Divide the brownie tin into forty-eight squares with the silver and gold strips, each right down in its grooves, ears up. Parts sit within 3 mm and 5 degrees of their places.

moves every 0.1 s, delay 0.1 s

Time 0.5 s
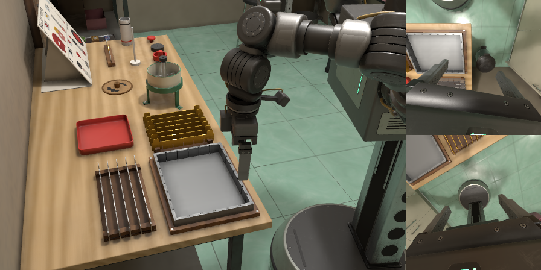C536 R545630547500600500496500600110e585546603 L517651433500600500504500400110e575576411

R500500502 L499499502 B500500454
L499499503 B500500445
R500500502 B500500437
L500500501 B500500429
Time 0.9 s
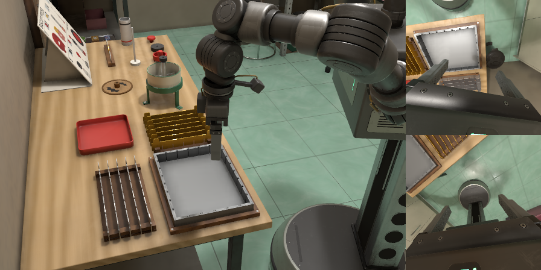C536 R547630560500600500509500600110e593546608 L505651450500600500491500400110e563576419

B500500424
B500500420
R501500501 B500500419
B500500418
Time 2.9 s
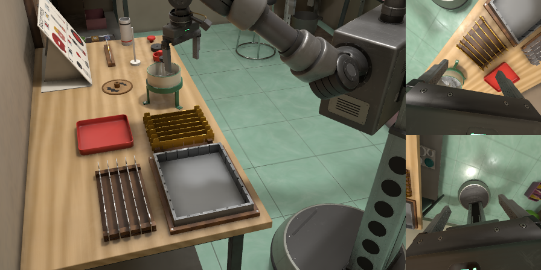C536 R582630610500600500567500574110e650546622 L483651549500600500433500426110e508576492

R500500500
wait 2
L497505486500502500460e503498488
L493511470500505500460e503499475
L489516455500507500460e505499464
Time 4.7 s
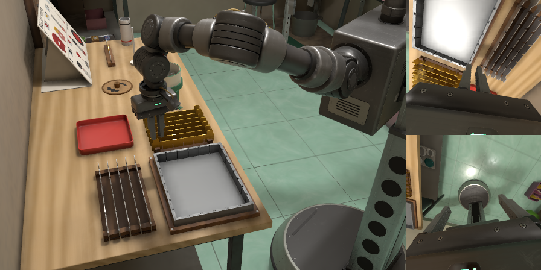C536 R582630610500600500567500574110e650546622 L467675482500600501411501455011e516588448

L487518446499509501500
L487521448499509501500
L488525452499508500500
L491531467500506500500
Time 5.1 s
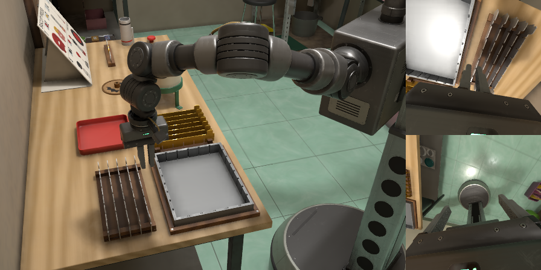C536 R582629611500600500567500574110e650546622 L462685459500600500406500467011e518594441

L495531483500505500500
L499521496
L500508500499501501500
hold
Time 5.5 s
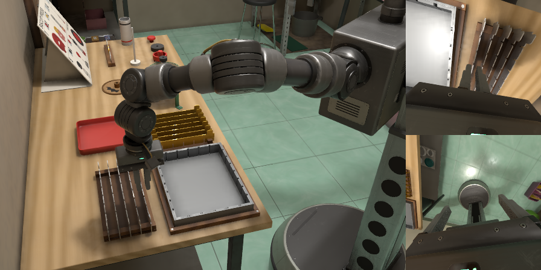C536 R582630611500600500567500574110e650546621 L461694454500600500404500472011e516599439

hold
hold
L499509500
L499518500
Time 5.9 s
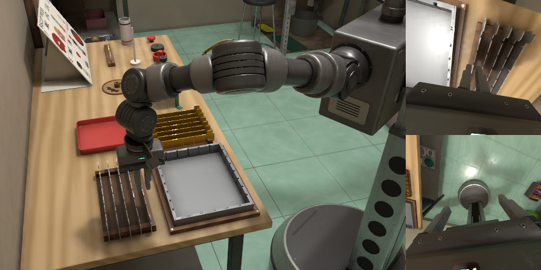C536 R582630611500600500567500574110e650546621 L461694454500600500404500472011e516599439

L499524500
L499523500
L500520500
L501516500
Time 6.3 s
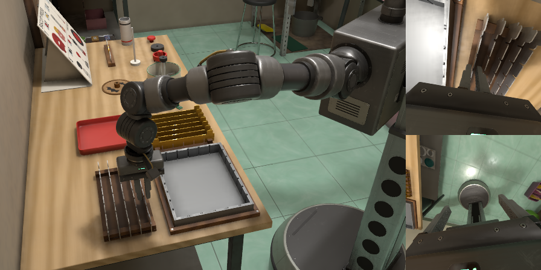C536 R582630610500600500567500574110e650546621 L460704454500600500404500472011e514606438

L501509500
hold
hold
L500499501500500500489
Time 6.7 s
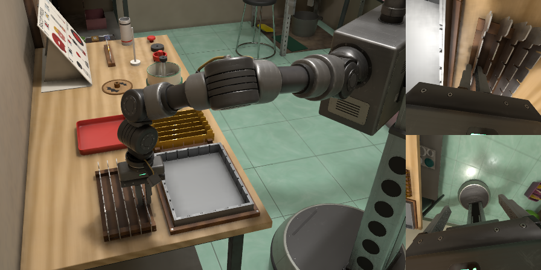C536 R582630611500600500567500574110e650546621 L460706454500600500404500472011e514608438

hold
hold
hold
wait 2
L500484500
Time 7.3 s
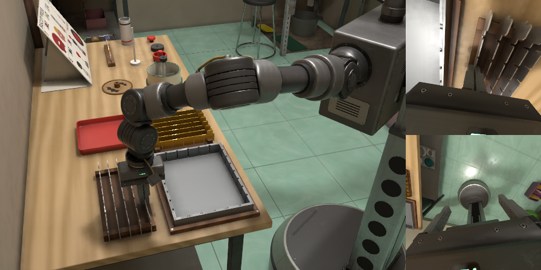C536 R582630611500600500567500574110e650546621 L460706454500600500404500472001e514608438

L502469501
L512461504
L527467507e522473490
L542480511501500500500e528478483
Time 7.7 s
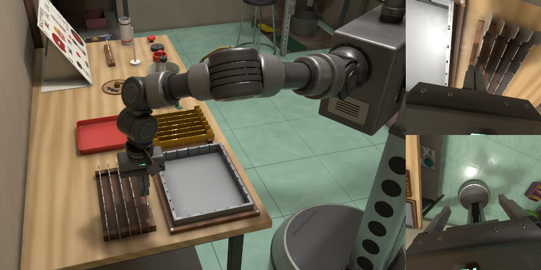C536 R582630611500600500567500574110e650546621 L463695455500600500404500472001e519599437

L552492514
L557499516
L557500516501500500500
L558501517
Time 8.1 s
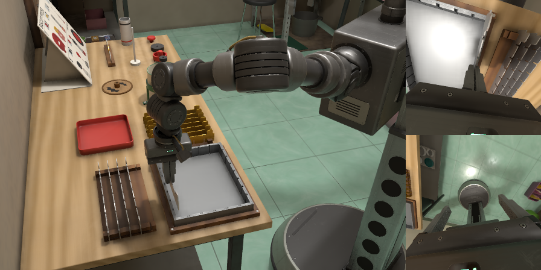C536 R582630610500600500567500574110e650546621 L483692461499600501404499471001e531593429

L558500517502500499500
L557500516
L554501515
L543508513501500500500
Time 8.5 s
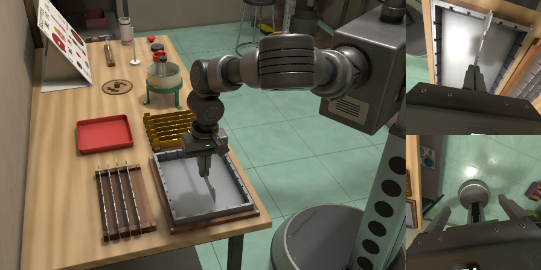C536 R582630611500600500567500574110e650546622 L505692468499600502404500471001e540589425

L530514509
L515512505
L506505502
hold
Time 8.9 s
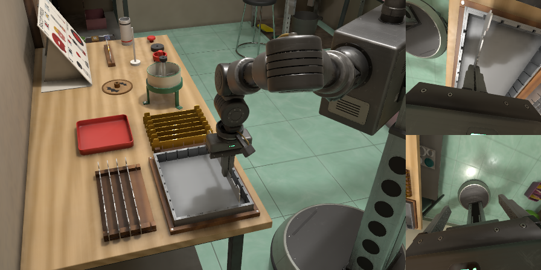C536 R582630611500600500567500574110e650546621 L516696471499600503404500471001e540591424

hold
hold
L499506501
L499511501
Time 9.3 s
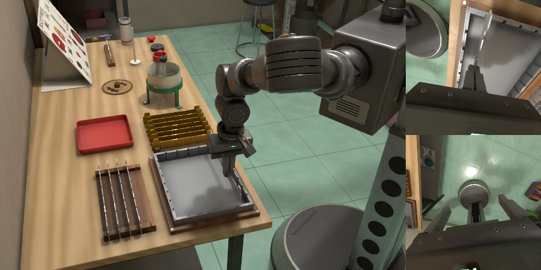C536 R582630611500600500567500574110e650546621 L516696471499600503404500471001e540591424

L500510500
L500504498500501500500
L501502498499501500500
L501503499498500500500
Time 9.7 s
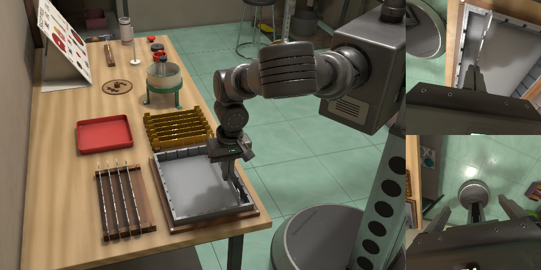C536 R582630610500600500567500574110e650546622 L516699471499600503404500472001e538593424

L500506501497500499500
L499508502
L499511501
L500512501
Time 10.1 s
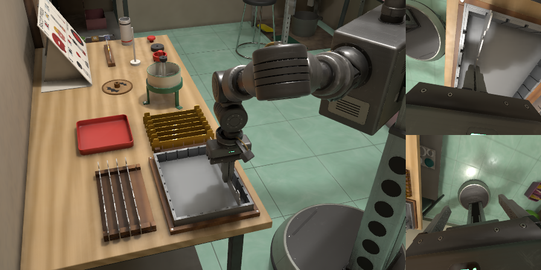C536 R582630611500600500567500574110e650546621 L516702471500600500404500472001e534596425

L500512501
L500511501
L500507501
L500503501
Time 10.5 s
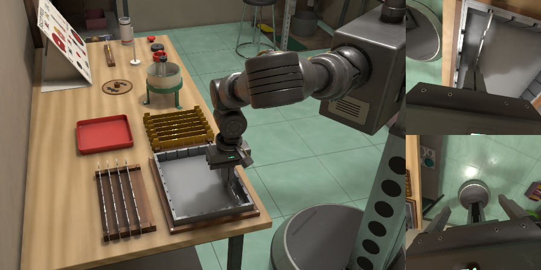C536 R582630610500600500567500574110e650546621 L516706471500600500404500472001e532599425

hold
hold
hold
L500501501500500500510
hold
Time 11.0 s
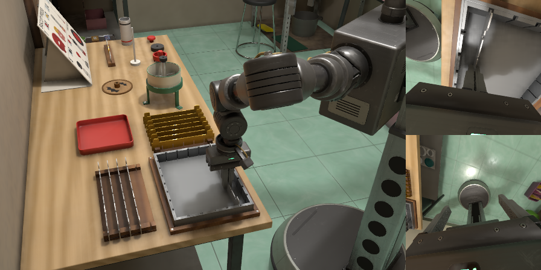C536 R582630610500600500567500574110e650546622 L516707471500600500404500472001e532599425

hold
hold
L500491499
L500476499
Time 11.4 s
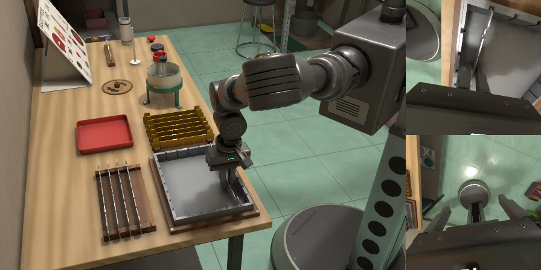C536 R582630611500600500567500574110e650546622 L516707471500600500404500472011e531600425

L490466497
L474469493
L457479488
L446491485
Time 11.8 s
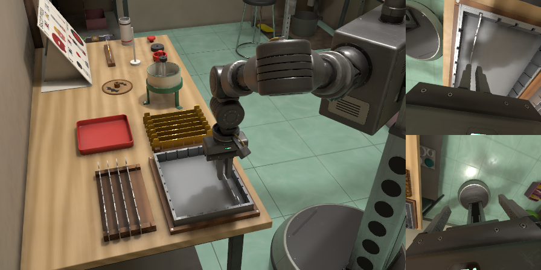C536 R583629611500600500567500574110e650546622 L509695469500600500404500472011e537592426

L442498483
L442500483
L443499483
L443499484
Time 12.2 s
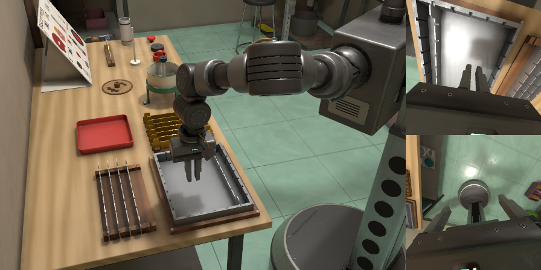C536 R582630610500600500567500574110e650546622 L487694462501600501404501472011e529596429

L442500484
L442501484e469512523
L446501484
L455500486
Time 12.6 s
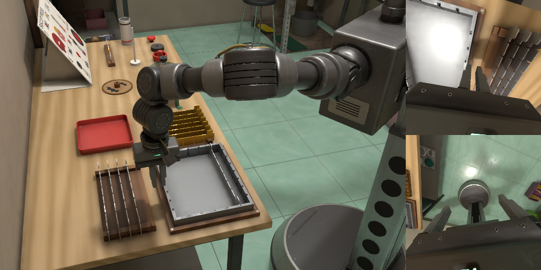C536 R582629610500600500567500574110e650546622 L465693456501600501404501472011e517601437

L469500491
L484500496
hold
hold
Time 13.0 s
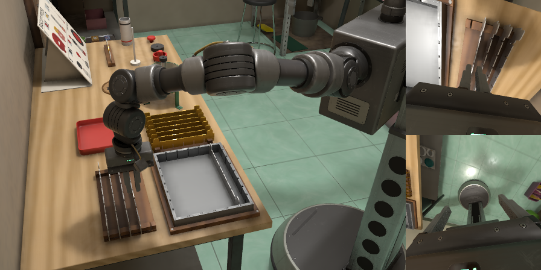C536 R582630611500600500567500574110e650546622 L454694453501600501404501472011e512602443

hold
L500509500
R500500500 L500518500
L501525500
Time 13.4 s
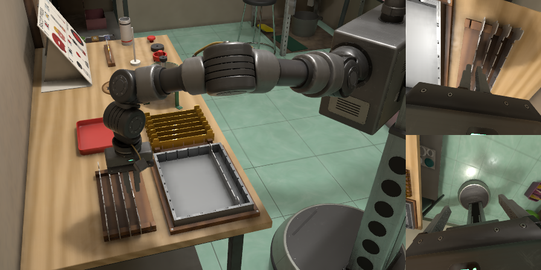C536 R582630611500600500567500574110e650546622 L454696453500600500404500472011e512604442

L500524500
L501520500
L500515500
L500508500
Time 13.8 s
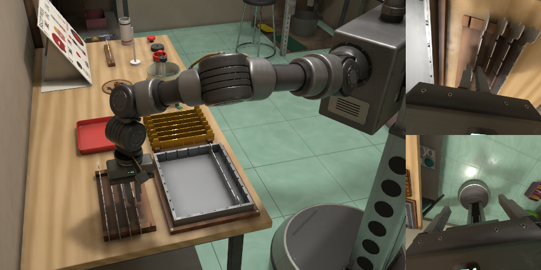C536 R582630610500600500567500574110e650546622 L454704453500600500404500472011e510609442

hold
hold
L501500500500499500489
hold
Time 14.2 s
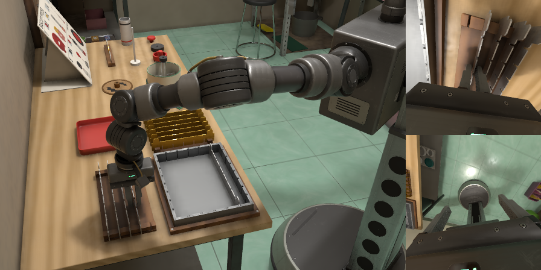C536 R582630610500600500567500574110e650546622 L454706452500600500404500472011e510609442

hold
hold
hold
hold
L500484500
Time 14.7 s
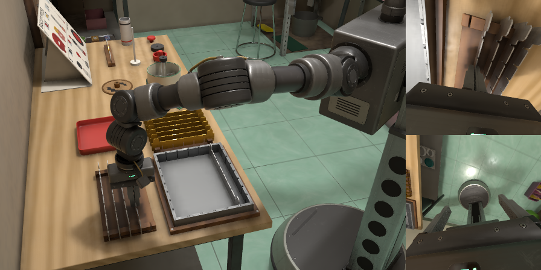C536 R582630610500600500567500574110e650546622 L454706452500600500404500471001e510610441

L502470501
L511461504
L525466508
L539479511501501500500
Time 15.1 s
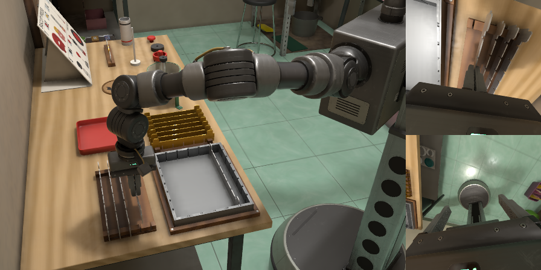C536 R582630611500600500567500574110e650546622 L458694454500600500404500471001e515602439

L550492513e531489473
L555500515e531490475
L555500515501500500500e530486481
L556500517
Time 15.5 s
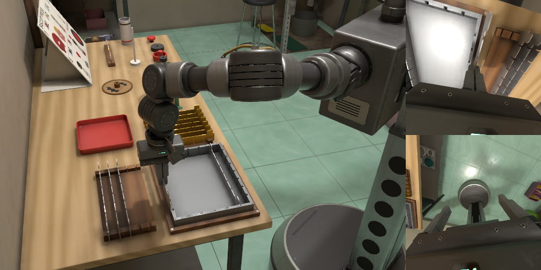C536 R582629610500600500567500574110e650546622 L478692460499600501404499472001e527598429

L556500516
L556500516501500499500
L554502515502500499500
L543508512
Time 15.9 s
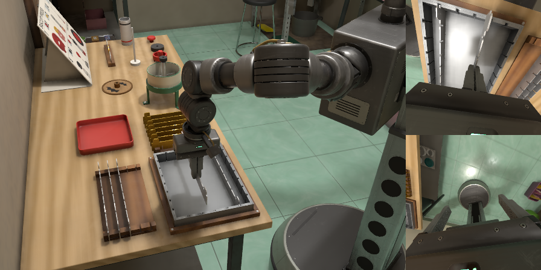C536 R582630610500600500567500574110e650546621 L500692466499600503404500472001e537593424

L529513509501500500500
L515511506
L506505503
L501501500
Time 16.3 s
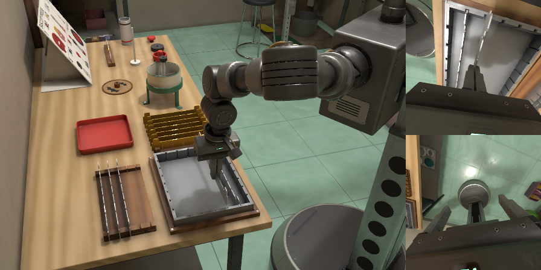C536 R582630610500600500567500574110e650546622 L508696469499600503404500472001e539594423

hold
hold
L500505500
L500510500
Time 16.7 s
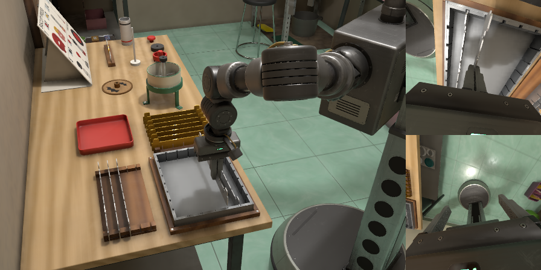C536 R582630610500600500567500574110e650546622 L508697468499600503404500472001e538594423

L500509498
L500505497
L501502498499500500500
L501503499497500499500
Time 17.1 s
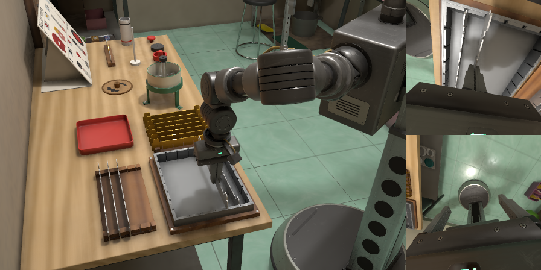C536 R582630611500600500567500574110e650546622 L508699468499600503404500472001e537596423

L500506500
L500509501498500499500
L500511501
L500512501
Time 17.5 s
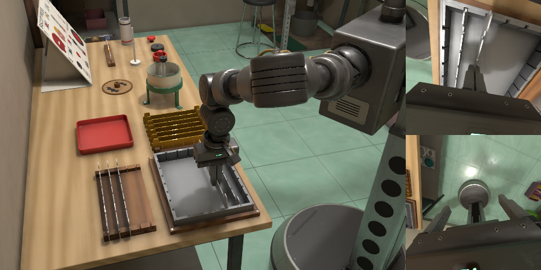C536 R582630610500600500567500574110e650546622 L508702468500600500404500472001e533599424

L500512500
L500511500
L500507500
L500503500
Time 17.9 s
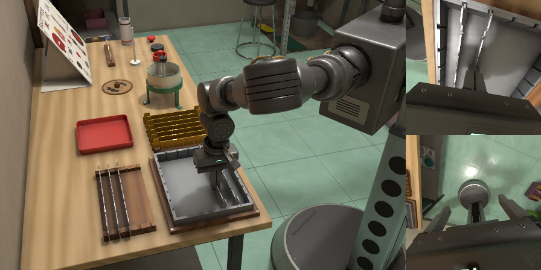C536 R582630610500600500567500574110e650546622 L508707468500600500404500472001e531602424

hold
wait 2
L500501500500500500510
hold
hold
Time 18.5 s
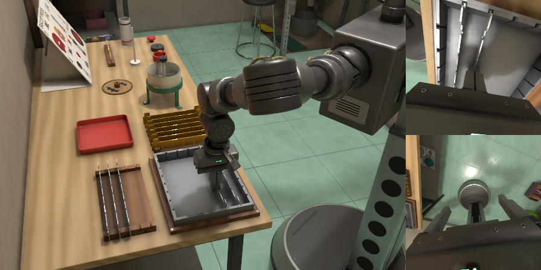C536 R582630610500600500567500574110e650546622 L508707468500600500404500472005e531602424

hold
hold
hold
L501491500
